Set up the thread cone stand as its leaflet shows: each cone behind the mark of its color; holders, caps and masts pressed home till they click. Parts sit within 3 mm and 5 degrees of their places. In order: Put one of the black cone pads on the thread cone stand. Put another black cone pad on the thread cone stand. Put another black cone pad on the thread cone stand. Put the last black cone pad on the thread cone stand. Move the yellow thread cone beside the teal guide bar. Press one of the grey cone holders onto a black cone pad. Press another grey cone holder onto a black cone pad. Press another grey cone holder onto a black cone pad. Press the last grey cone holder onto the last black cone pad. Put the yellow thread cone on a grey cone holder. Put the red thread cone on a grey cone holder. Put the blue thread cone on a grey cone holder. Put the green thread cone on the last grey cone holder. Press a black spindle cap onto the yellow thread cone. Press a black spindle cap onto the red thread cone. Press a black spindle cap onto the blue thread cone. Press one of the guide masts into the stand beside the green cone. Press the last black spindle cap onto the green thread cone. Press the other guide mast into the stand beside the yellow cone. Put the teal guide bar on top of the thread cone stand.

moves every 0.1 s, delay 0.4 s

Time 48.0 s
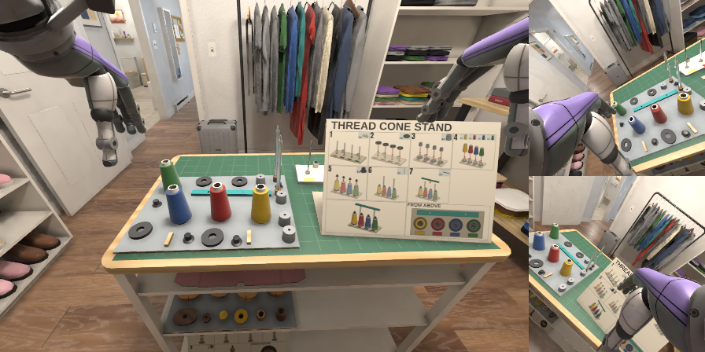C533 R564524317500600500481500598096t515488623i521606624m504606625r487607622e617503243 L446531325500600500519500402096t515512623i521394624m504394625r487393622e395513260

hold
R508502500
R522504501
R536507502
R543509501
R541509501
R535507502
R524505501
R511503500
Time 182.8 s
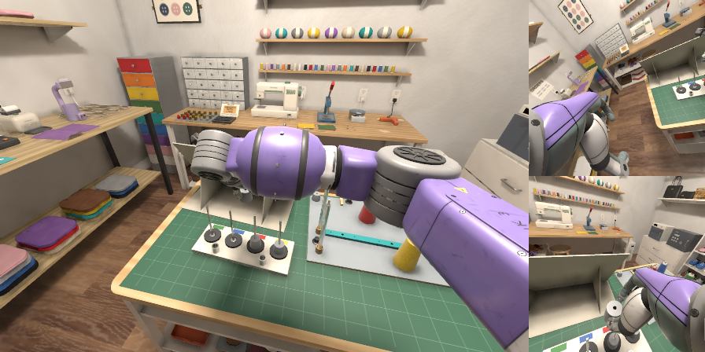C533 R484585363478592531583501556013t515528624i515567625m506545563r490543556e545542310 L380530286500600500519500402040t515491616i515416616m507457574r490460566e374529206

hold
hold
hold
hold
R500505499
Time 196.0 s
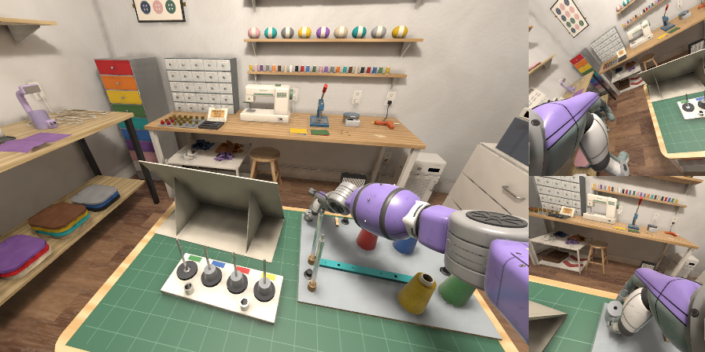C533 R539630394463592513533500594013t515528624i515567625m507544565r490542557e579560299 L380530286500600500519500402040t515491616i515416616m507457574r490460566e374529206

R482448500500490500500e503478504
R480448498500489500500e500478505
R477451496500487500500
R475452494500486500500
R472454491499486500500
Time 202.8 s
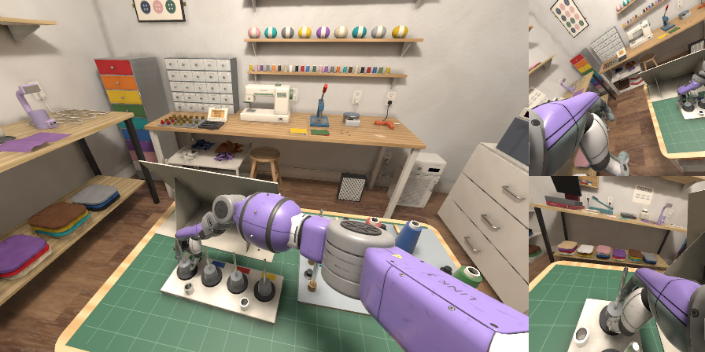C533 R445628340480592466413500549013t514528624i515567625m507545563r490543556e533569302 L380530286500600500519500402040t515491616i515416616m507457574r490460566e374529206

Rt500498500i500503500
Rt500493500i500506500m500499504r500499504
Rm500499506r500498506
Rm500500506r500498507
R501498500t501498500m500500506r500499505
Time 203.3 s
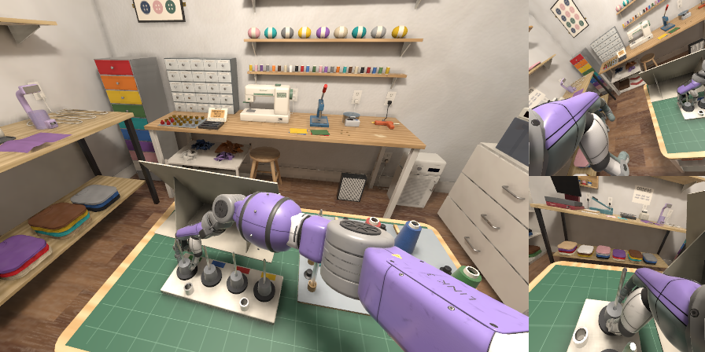C533 R445628340480592466413499549017t514525624i515570625m507545563r490543556e533569302 L380530286500600500519500402040t515491616i515416616m507457574r490460566e374529206

R501489501m500500505r500499503e507491506
R502477502r500500502e510486509
R501465502t500499500m499500502
R500459501r500500501
R499457499m500500501
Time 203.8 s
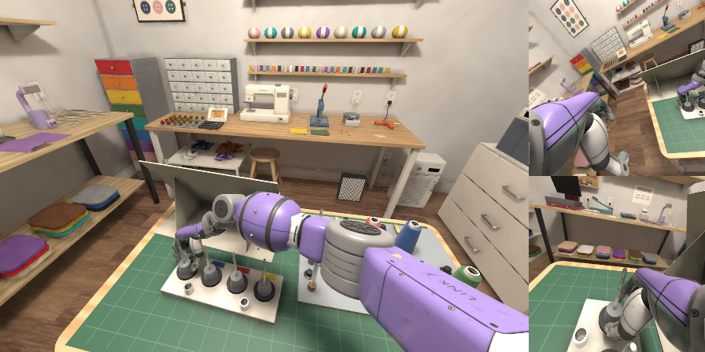C533 R445627340480592466413500549026t515519624i515576625m507544571r490541564e534568303 L380530286500600500519500402040t515491616i515416616m507457574r490460566e374529206

R499459498500500500500
R499464498
R499471499e504482505
R500485499e501489503
R500495500
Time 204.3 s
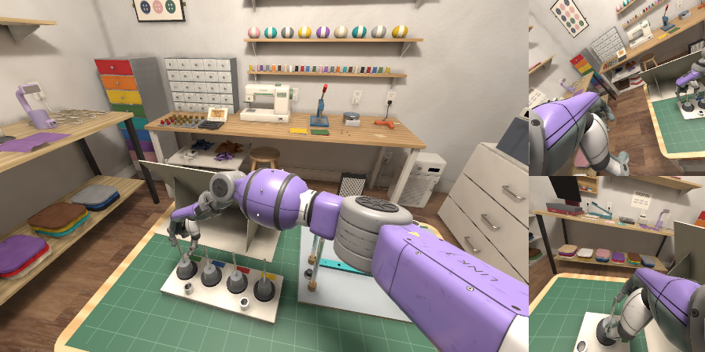C533 R445607340480592466413499549027t515518624i515576625m506544574r490540566e539558307 L380530286500600500519500402040t515491616i515416616m507457574r490460566e374529206

hold
hold
hold
Rt500497501i501505501m500500504
Rt500488502i502511502m499504521
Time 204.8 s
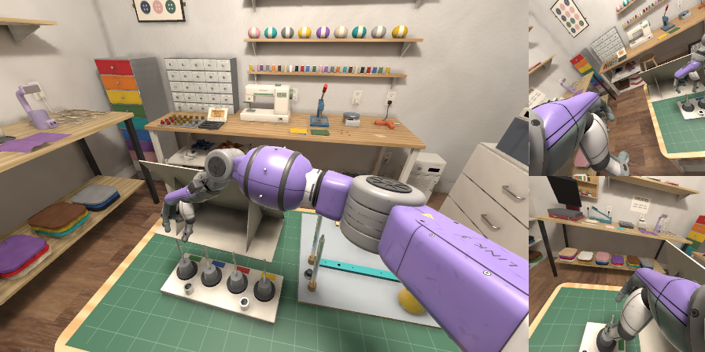C533 R445598340480592466413499549027t515518624i515576625m506544574r490540566e540553308 L380530286500600500519500402040t515491616i515416616m507457574r490460566e374529206

Rt500478501i505522501m498526543
Rt500476498i506520499m499551544
Rt500483497i507516497m500555526
Rm502533506
Rm502516499
hold
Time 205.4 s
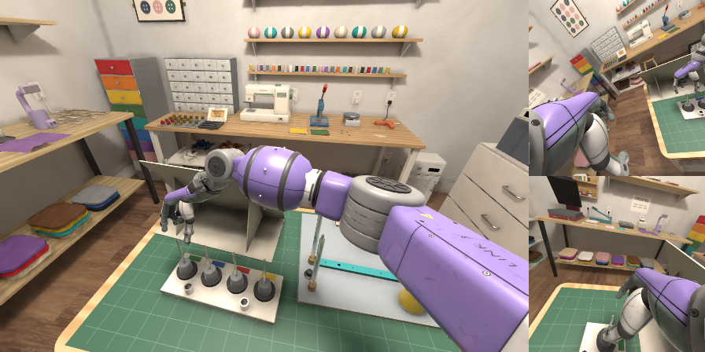C533 R445598340480592466413499549061t515500626i518595627m504558611r490540566e540553308 L380530286500600500519500402040t515491616i515416616m507457574r490460566e374529206

R501497500t500502501i500498501m500497500
R502485500t500507501i500492500m500489500
R504470500501500499500t500512501i500489500m500488500
R511459499t500513501i500490499m500488500
R519457498501500499500i500490500m500489500
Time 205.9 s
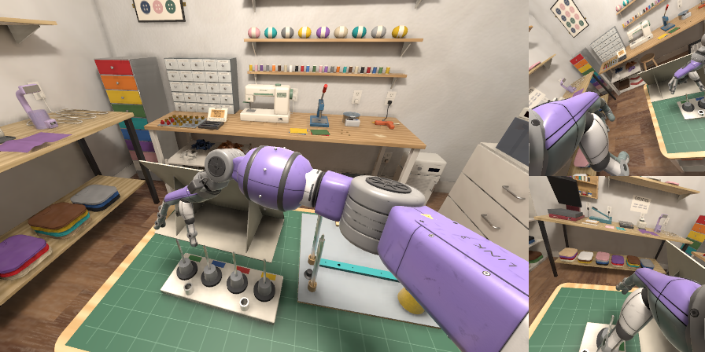C533 R445598340480592466413499549096t515488623i524603625m507606625r490540566e540553308 L380530286500600500519500402040t515491616i515416616m507457574r490460566e374529206

R530461497502500499500i500495500m500495500e531478503
R539467496t500503498i500496500m500496500e539481500
R548478496501500499500t500497500i500499500
R553485496502500498500t500504500i500495500m500495499r500500499
R555495495t500503500i500499500m500499500r501500500
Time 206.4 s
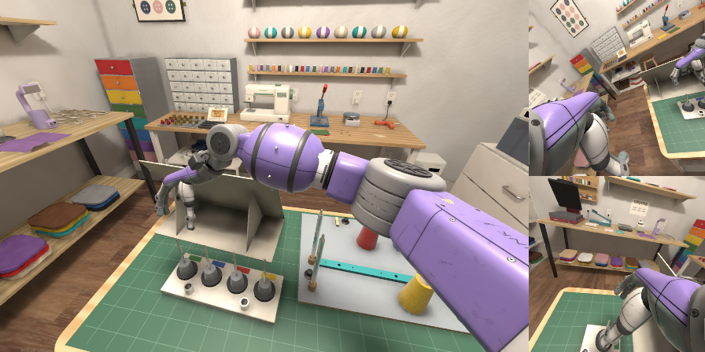C533 R451580340481593468413499549068t515504626i524587625m506587625r490540566e549543310 L380530286500600500519500402040t515491616i515416616m507457574r490460566e374529206

R556500495501499498500t500502499m500501500r500500501
R556505495502499498500t500502500r500500501e546501482
R555507495502500498500t500504500i500498500m500498500r500500499e546500478
R556509495502500498500t500502500i500501500m500501500r500500499e544502475
R557509495t500504500i500498500m500498500e541502473
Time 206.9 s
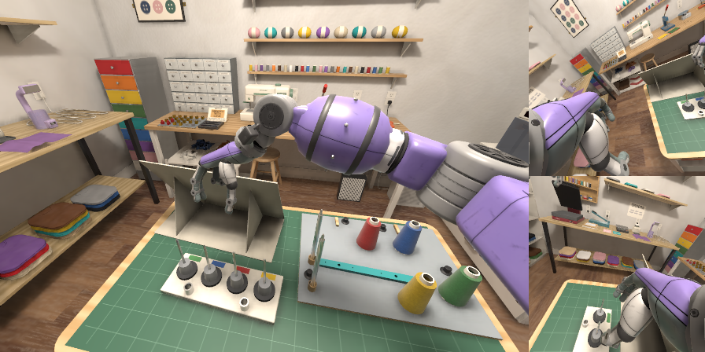C533 R474571338483594472413499550061t515507625i524583625m506582625r490540566e569540307 L380530286500600500519500402040t515491616i515416616m507457574r490460566e374529206

R556508495502499498500t500499500i500501500m500501500r500500501
R556508496502500498500t500499500m500501500
R555508495502500498500
R554508495502500498500
R556508496502500498500
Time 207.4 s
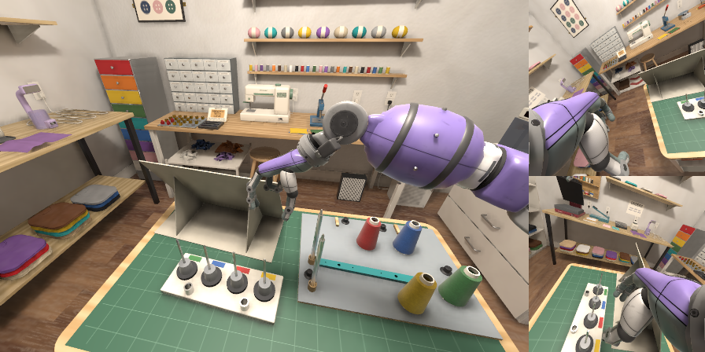C533 R504575335485596476413499550059t515510625i524584625m506583625r490540566e593541295 L380530286500600500519500402040t515491616i515416616m507457574r490460566e374529206

R556508495502499499500
R555508495502499499500
R555508495501500498500
R555509495501500498500
R554510495502500499500
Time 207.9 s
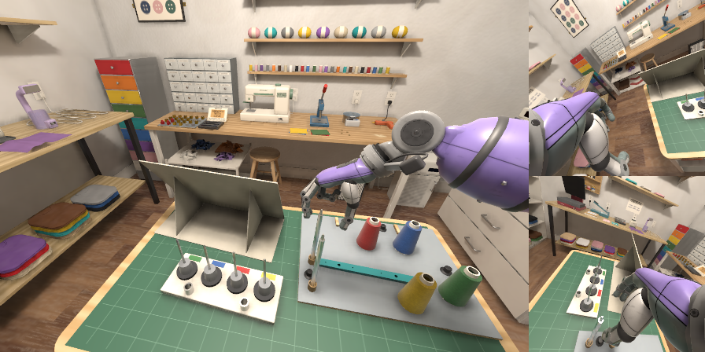C533 R534579333488597480413500550060t515509625i524584625m506584625r490540566e610541277 L380530286500600500519500402040t515491616i515416616m507457574r490460566e374529206

R555512494502500499500
R554515492501500498500
R550520491
R547525489
R537529488
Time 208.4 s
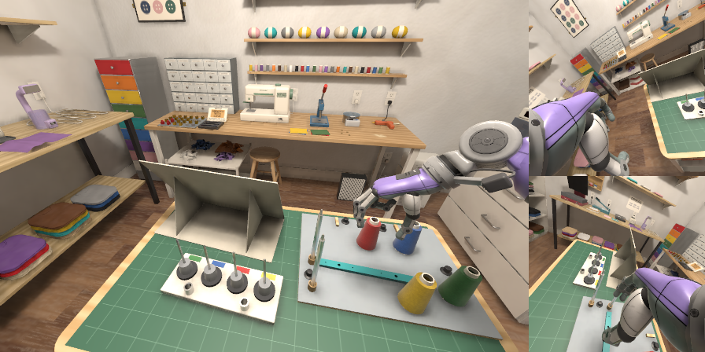C533 R566584329490598485413499549060t515509625i524584625m506584625r490540566e620537258 L380530286500600500519500402040t515491616i515416616m507457574r490460566e374529206

R524530487
R511526489
R503521492
R500512495
R500504498
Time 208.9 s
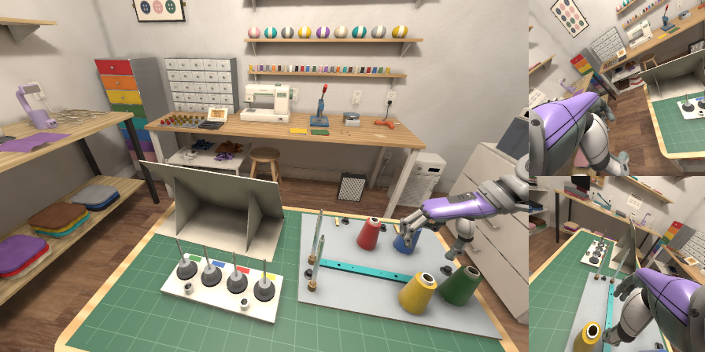C533 R589597324491598485413500549060t515509625i524584625m506584625r490540566e623535250 L380530286500600500519500402040t515491616i515416616m507457574r490460566e374529206

hold
hold
hold
R497509497
R495518495
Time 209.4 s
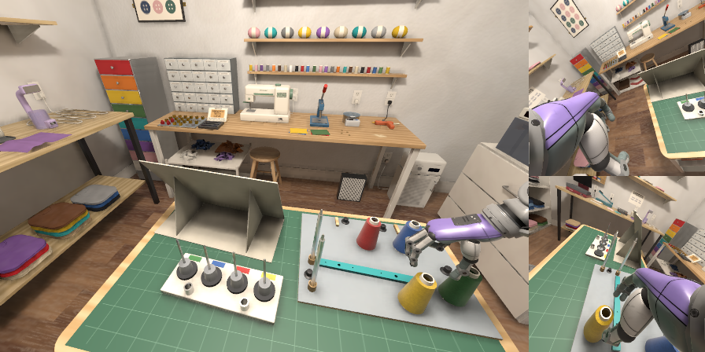C533 R591604321492599485413500549060t515509625i524584625m506584625r490540566e623534250 L380530286500600500519500402040t515491616i515416616m507457574r490460566e374529206

R496524495
R497525496t500502500i500497500m500497500
R498522498t500508500i500492500m500492500
R499516499t500511500i500488500m500488500
R500509500t500511500i500488500m500488500
Rt500510500i500488500m500488500
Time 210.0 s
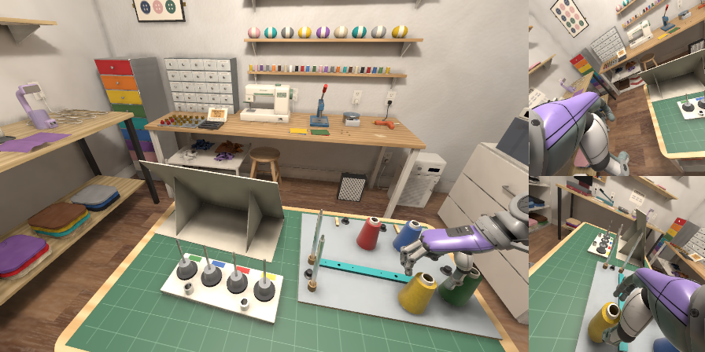C533 R590613319492598485413500549059t515510625i524583625m506584625r490540566e623536251 L380530286500600500519500402040t515491616i515416616m507457574r490460566e374529206

R501501500t500500499i500499500m500499500
Rt501511498i499497499m500497498r500500498
Rt502523494i499492497m499492496r500500497
Rt502529492i498487496m499487495r500500497
Rt502527493r500500497
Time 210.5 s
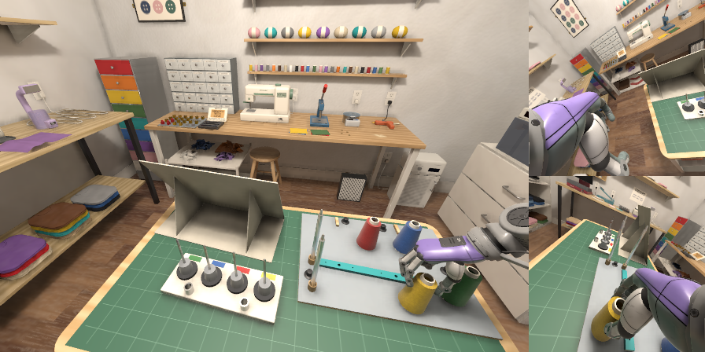C533 R589617319492599485413500549038t515518625i524570626m506571626r490540566e622537252 L380530286500600500519500402040t515491616i515416616m507457574r490460566e374529206

Rt502528492i498485496m500485495r500500497
R500499500m500485496r500500497
R499490498r500500497
R497479496
R494467494r500501497
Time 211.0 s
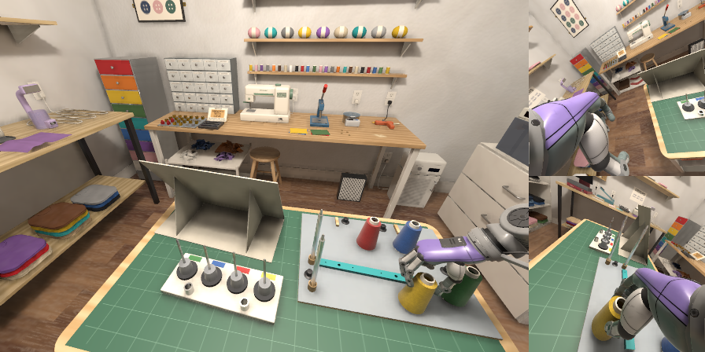C533 R589617319492599485413500549036t515521624i523571625m506572625r490540562e622537252 L380530286500600500519500402040t515491616i515416616m507457574r490460566e374529206

R491459492
R488454491
R484451492r500501499
R479451493
R475453495
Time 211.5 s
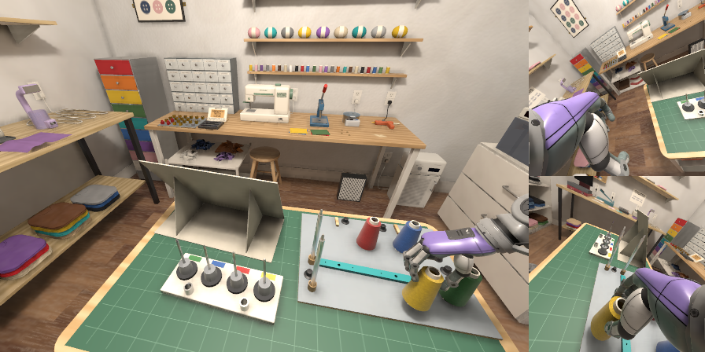C533 R587605316492599485413500549036t515520624i524571625m506572625r490541557e623532246 L380530286500600500519500402040t515491616i515416616m507457574r490460566e374529206

R470456497r500501499
R466459499
R461464501
R458468503
R455473505
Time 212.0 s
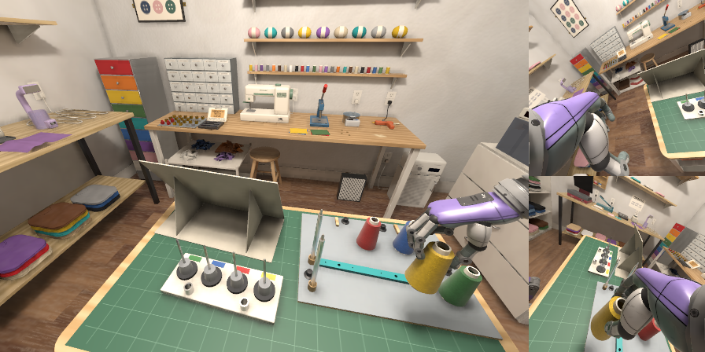C533 R577582313492599485413501549036t515520624i524571625m506572625r490542556e624527241 L380530286500600500519500402040t515491616i515416616m507457574r490460566e374529206

R453478507
R451483508
R450486509e481517547
R449488510e476513548
R447490511e472510548
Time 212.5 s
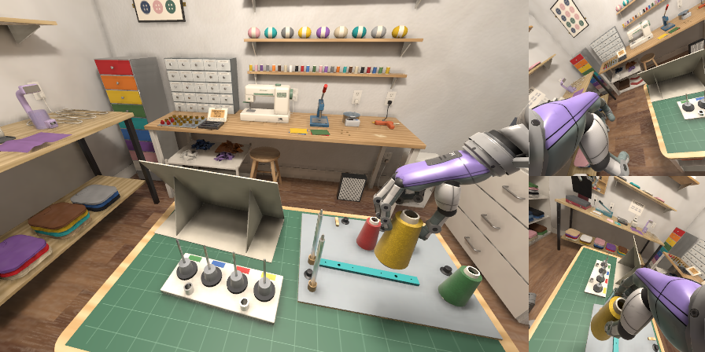C533 R555565314492599485413501549036t515520624i524571625m506572625r490543556e622532251 L380530286500600500519500402040t515491616i515416616m507457574r490460566e374529206

R447495511
R449499510
R450505510
R453512510
R460520508t501528492i499486497m500485495
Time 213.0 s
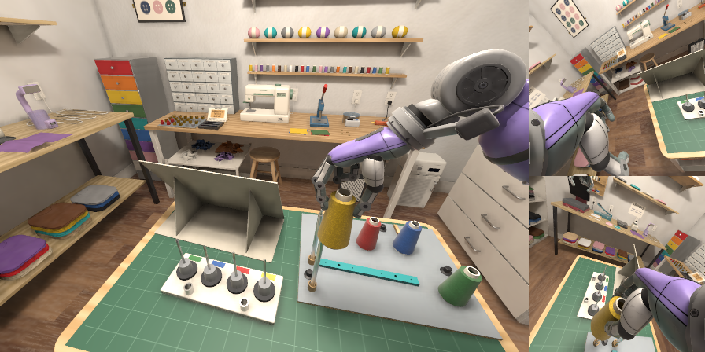C533 R525558320492598485413501549036t515520624i524571625m506572625r490543556e608541281 L380530286500600500519500402040t515491616i515416616m507457574r490460566e374529206

R468527506
R478534504
R487536503
R495531502
R499522501
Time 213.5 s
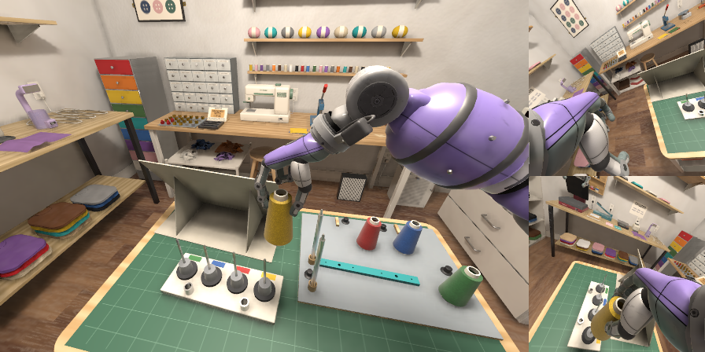C533 R504564325492598484413501549036t515520624i524570625m506572625r490543556e594545294 L380530286500600500519500402040t515491616i515416616m507457574r490460566e374529206

R500512500
hold
hold
hold
hold
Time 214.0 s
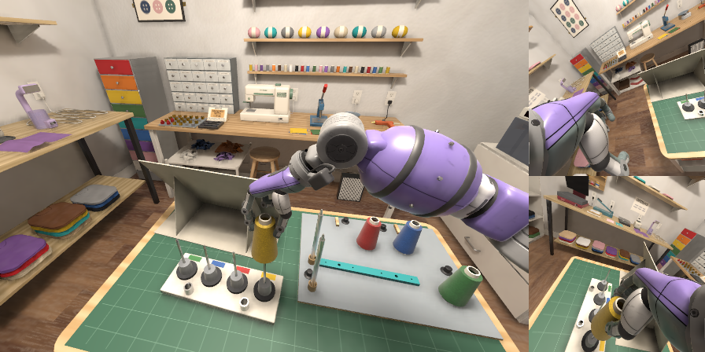C533 R498579326492598485413500549036t514520624i524570625m507572625r490543556e590552295 L380530286500600500519500402040t515491616i515416616m507457574r490460566e374529206

R501509499501500500500e502499498
R500519498502500499500
R500529499
R500536499
R500539500t503529492
R500535500
R500529500
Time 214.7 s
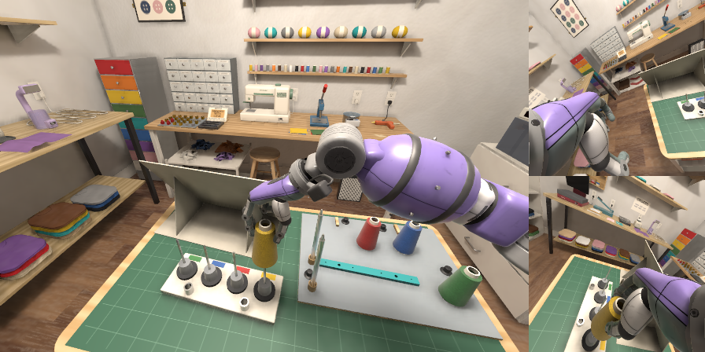C533 R499583326492599486413500549036t514520624i524570625m507572625r490543556e591554294 L380530286500600500519500402040t515491616i515416616m507457574r490460566e374529206

R500522500
R500516500
R500512500
R501510500
R500509500
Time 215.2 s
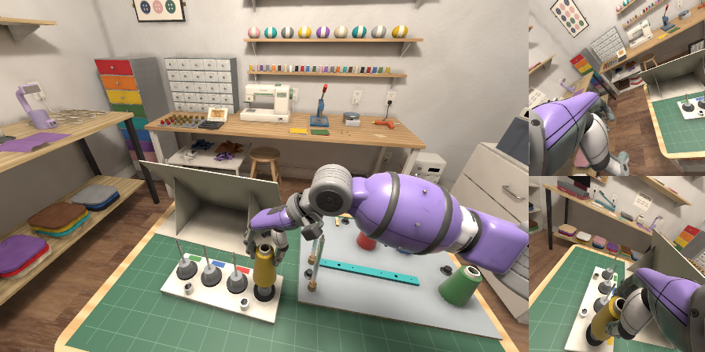C533 R499603325493599486413500549036t515520624i524570625m507572625r490543556e591562290 L380530286500600500519500402040t515491616i515416616m507457574r490460566e374529206

R500510500
R500510500
R500510500
R500509500
Rt504529491i497486496
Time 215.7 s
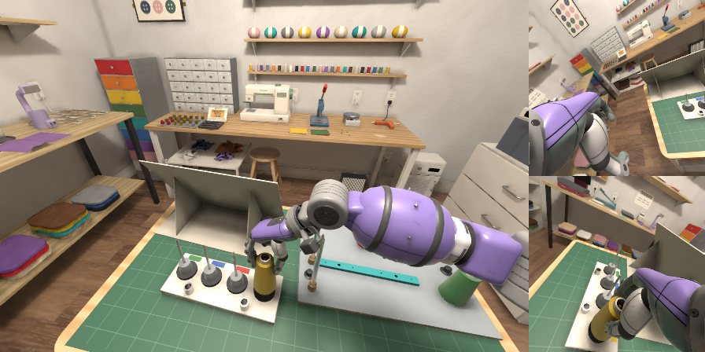C533 R498609325493599487413500549036t515520624i524570625m507572625r490543556e591565289 L380530286500600500519500402040t515491616i515416616m507457574r490460566e374529206

hold
hold
Rt501515497i499493499m500492498
Rt499500500i501500500m501500500
R500499500t499499500i501501500m500501500
